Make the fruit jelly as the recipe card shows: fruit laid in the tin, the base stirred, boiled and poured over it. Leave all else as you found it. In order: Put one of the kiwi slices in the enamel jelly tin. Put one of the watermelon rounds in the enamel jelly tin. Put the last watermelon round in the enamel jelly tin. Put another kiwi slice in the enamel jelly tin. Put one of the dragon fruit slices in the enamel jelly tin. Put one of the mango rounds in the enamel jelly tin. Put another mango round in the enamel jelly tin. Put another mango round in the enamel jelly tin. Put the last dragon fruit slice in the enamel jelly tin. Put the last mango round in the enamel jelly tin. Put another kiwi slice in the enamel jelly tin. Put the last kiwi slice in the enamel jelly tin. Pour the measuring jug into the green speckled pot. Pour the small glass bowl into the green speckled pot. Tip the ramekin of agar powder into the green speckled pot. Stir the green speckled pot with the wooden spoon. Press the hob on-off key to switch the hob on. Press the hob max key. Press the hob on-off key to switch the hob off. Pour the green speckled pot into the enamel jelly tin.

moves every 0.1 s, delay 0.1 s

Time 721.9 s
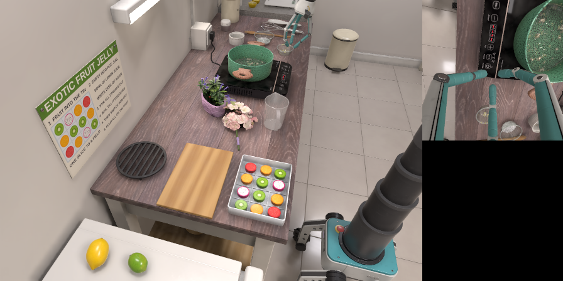C544 R593657572485599505423485562026t500481700i516510699m483510699e696577556

hold
hold
hold
hold
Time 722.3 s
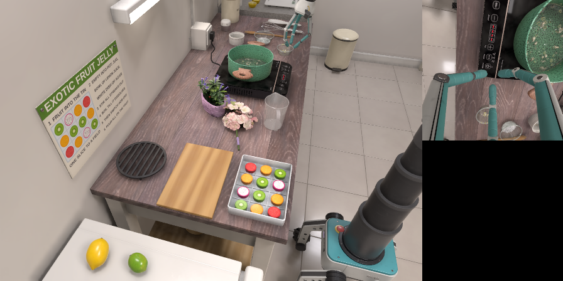C544 R593657572485599505423485562026t500481700i516510699m483510699e696577556

hold
hold
hold
hold
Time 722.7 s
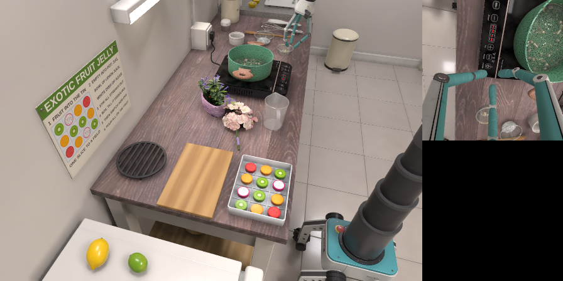C544 R593657572485599505423485562026t500481700i516510699m483510699e696577556

hold
hold
hold
R501513501t500504500i497498500m503498500
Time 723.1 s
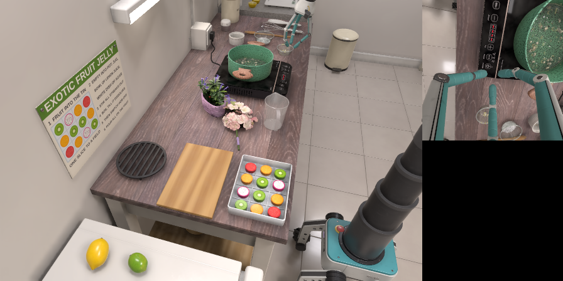C544 R593657572485599505423485562026t500481700i516510699m483510699e696577556

R502529503t500505500i496498500m504498500
R503547505500501500500t500505500m504498500
R503554507t500505500i496498500m504498500
R502554505t500505500i496498500m504498500
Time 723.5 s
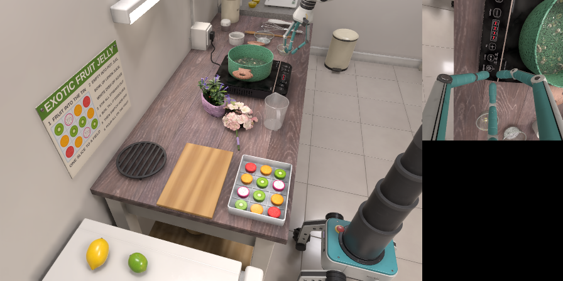C544 R594671574485599504423486562015t500487700i512507699m487508699e694580557

R499546503t500505500i496498500m504497500
R499529501i497498500m504497500
Rt500504499i496497499m504497499
R501502499t500501500i499499500m501499500
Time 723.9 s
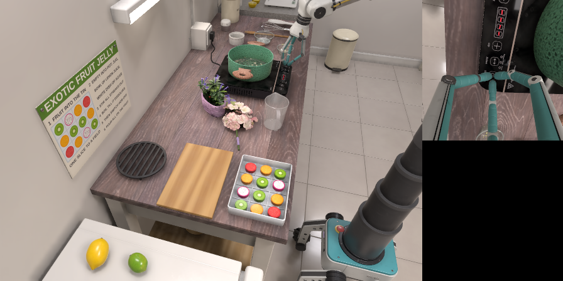C544 R593684575485599504423485562004t500492699i508505699m492504699e691583557

Rt500499500
Rm500500501
Rt500499500
hold
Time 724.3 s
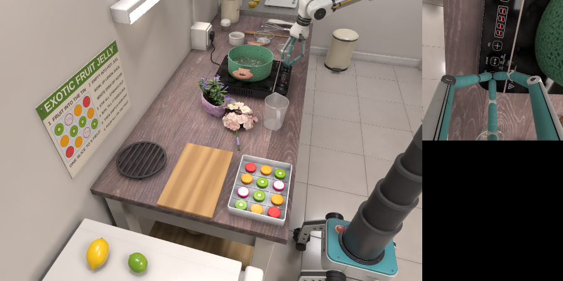C544 R593684575485599505423485562004t500491699i507504699m493504700e691583557

R500498498
hold
hold
R500498498
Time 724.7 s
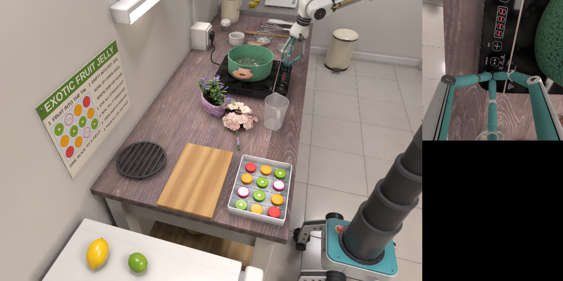C544 R593684575485599505423485562004t500492699i507504699m493504700e691583557

hold
hold
hold
hold
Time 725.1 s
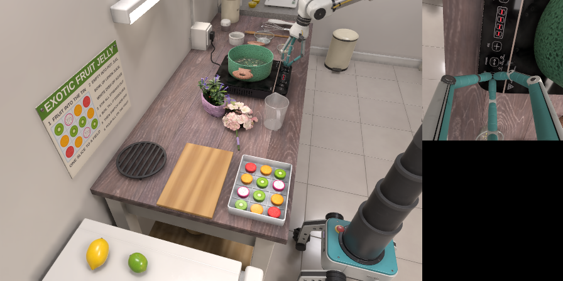C544 R593684575485599505423485562004t500492699i507504699m493504700e691583557

R501500498
R500501498
R500502498
R500502499
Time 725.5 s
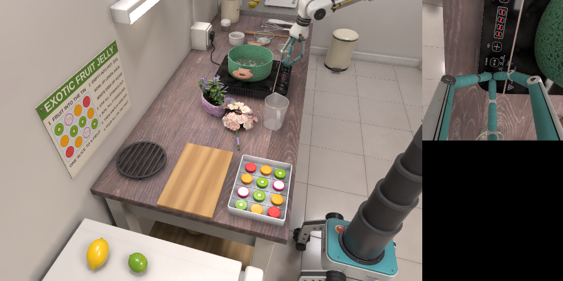C544 R593684575485599505423485562004t500492699i507504699m493504700e691584557

R500502499
R500502499
R500502499
R500503498
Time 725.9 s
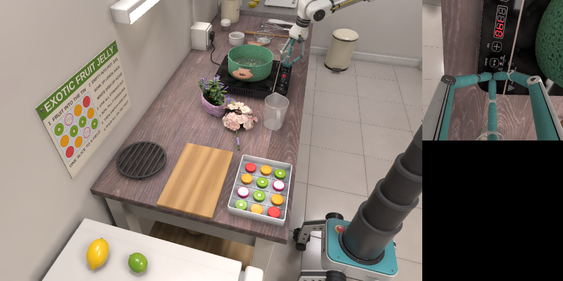C544 R593685575485599505423485562003t500492699i507504699m493503699e690584557

R500504498m499501500
R500499499
Rm499502500
R500499499t500499501i500500501
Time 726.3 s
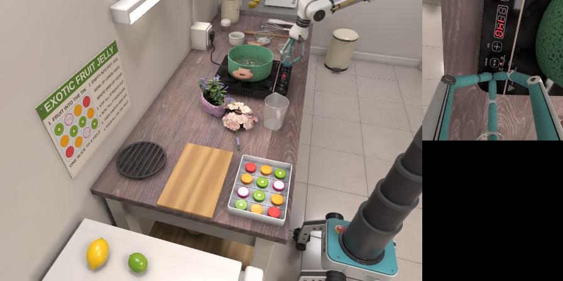C544 R593685575485599505423485562004t500492699i507504699m493504699e690584557

Rm499501501
R501499498
hold
R501498495m500499500
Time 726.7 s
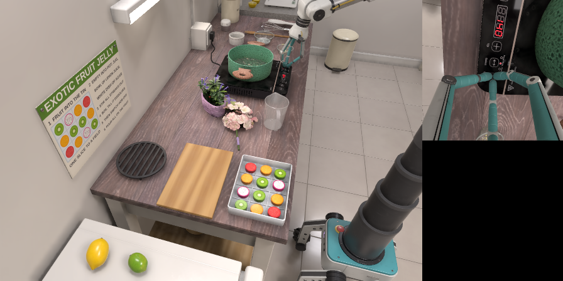C544 R593685575485599505423485562004t500492700i507504700m492505700e690584557

R500494483
R498489468m501499500
R495488452
R492491440
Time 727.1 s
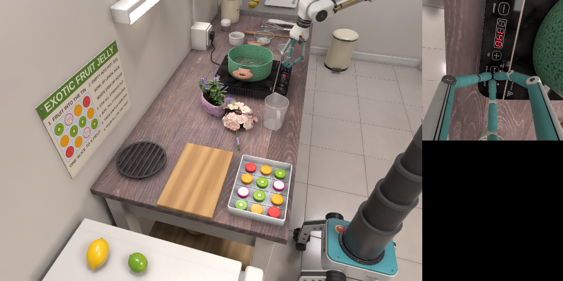C544 R592683566485599505423485562004t500491700i507504700m493504700e691584557

R487495434
R483498433
R478499434
R475502437
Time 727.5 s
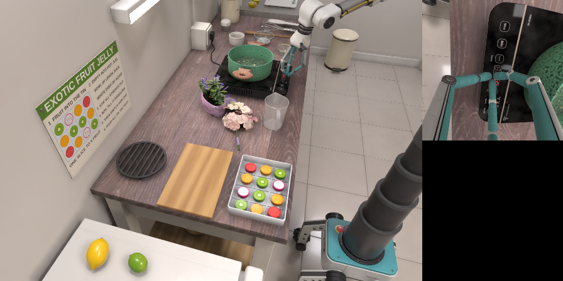C544 R586682544485599505423485562004t500491700i507504700m493504700e685589557

R475508445e465524496
R478514456e469522495
R486512473e481515496
Re492506498
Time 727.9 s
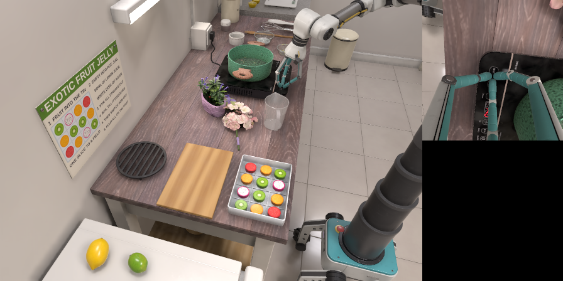C544 R578685528485599505423485562002t500492699i506504699m493504699e674597555

R500504496t500499500m499501500
Ri502500500m501500500
Rm502500500
hold
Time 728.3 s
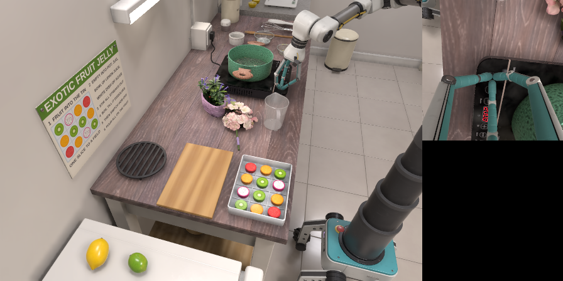C544 R578685527484599505423485563004t500492699i506504699m491504699e673597555

Rt500499501i502501501
Rm503500501
Rt500498501i502501501
hold
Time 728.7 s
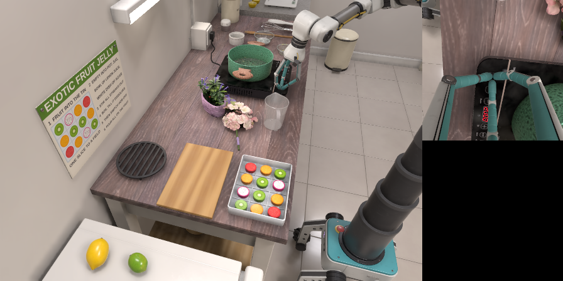C544 R578685527484599505423485563005t500492699i507504699m491504700e673597555

R501505498m504500500
R502507498
R502508498
R502509498m505500500
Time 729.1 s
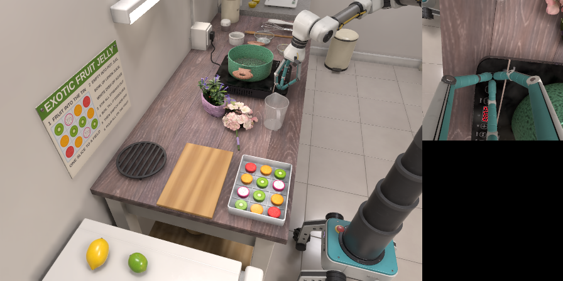C544 R578685527484599505424484563005t500492699i507504699m491504700e673597555

R501510499
R500499499500500500500
Rm506500500
Rt500498501
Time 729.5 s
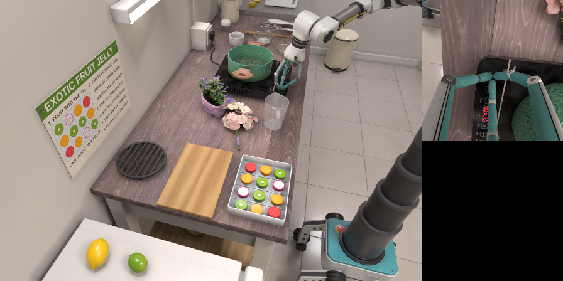C544 R578685527484599506424484563006t500491700i508505700m492504700e673597555

R500500499i499500500
Rm502500499
Rt500500499m497500500
R502498499
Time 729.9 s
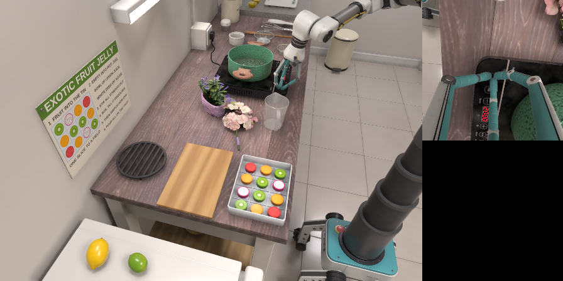C544 R578685527484599505424484563003t500491700i508505700m496504699e673597555

R503492499m497500500
R505483503
R508474512t500501501
R511469523
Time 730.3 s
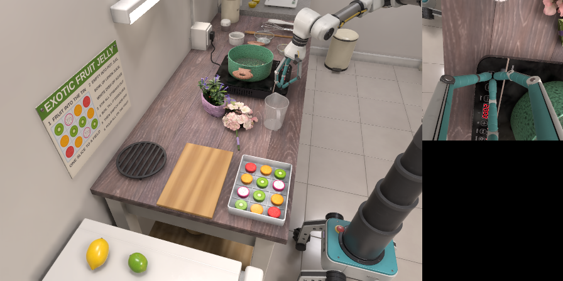C544 R579681528484599505424484562005t500491699i507505700m493504699e675595556

R515468536
R517467545
R518468550
R517468551
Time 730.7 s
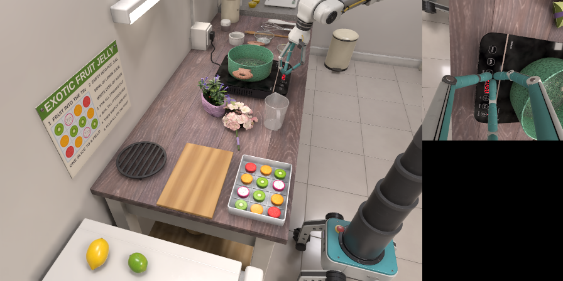C544 R584670543484599505424484563004t500492700i507505700m493504699e685586557

R517468550
R517468549
R517471545
R513475537
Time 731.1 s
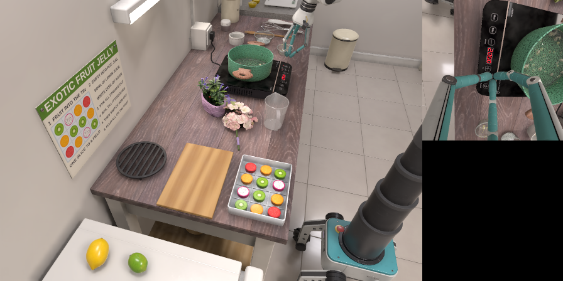C544 R590659561484599505424484562004t500492700i507505700m493504699e693579557

R508484523
R504492509
hold
R501499498
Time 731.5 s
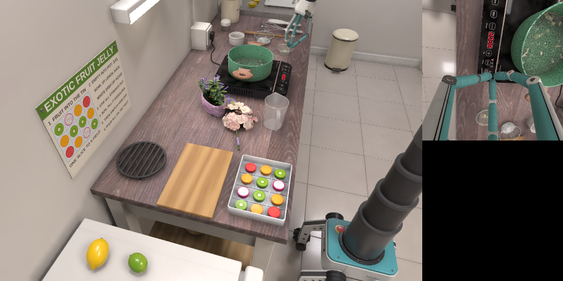C544 R592656567484599505424484562004t500492700i507505700m493504699e695577556

hold
hold
hold
hold
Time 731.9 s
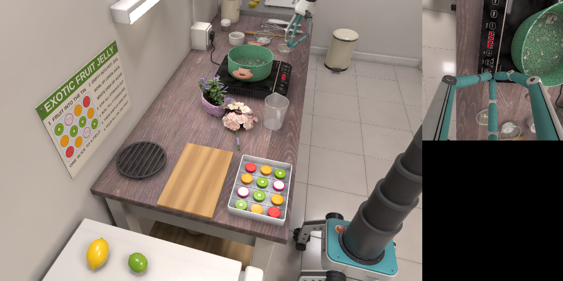C544 R592656567484599505424484563004t500492700i507505700m493504699e695577556

hold
hold
hold
hold
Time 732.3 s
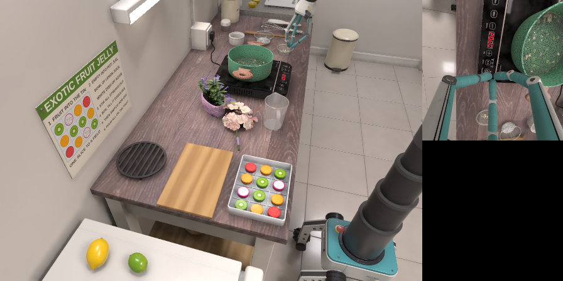C544 R592656567484599505424484563004t500492700i507505700m493504699e695578556

hold
R501499499
hold
hold
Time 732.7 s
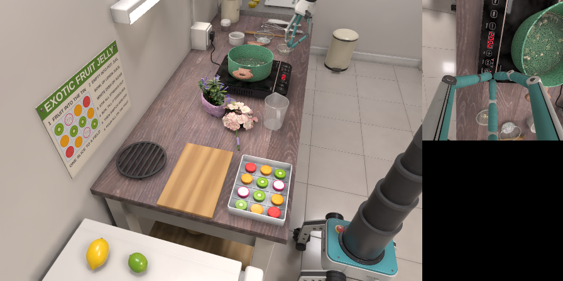C544 R592656567484599505424484562004t500492700i507505700m493504699e695578556

hold
R500499498
hold
hold
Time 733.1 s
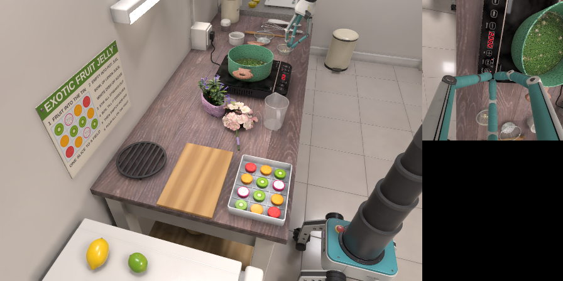C544 R592656567484599505424484562004t500492700i507505700m493504699e695578556

hold
hold
hold
hold
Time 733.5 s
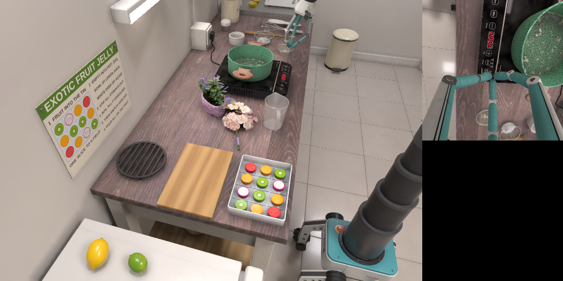C544 R592656567484599505424484563004t500492700i507505700m493504699e695578556

hold
hold
hold
hold
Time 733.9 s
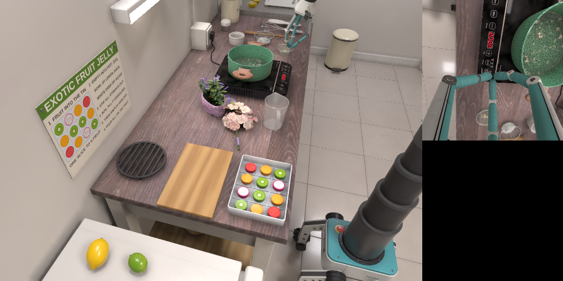C544 R592656567484599505424484563004t500492700i507505700m493504699e695578556

hold
hold
hold
hold
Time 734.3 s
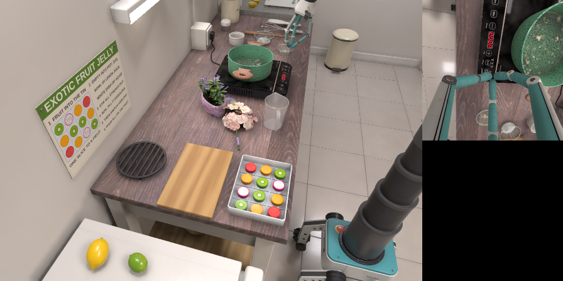C544 R592656567484599505424484563004t500492700i507505700m493504699e695578556

hold
hold
hold
hold
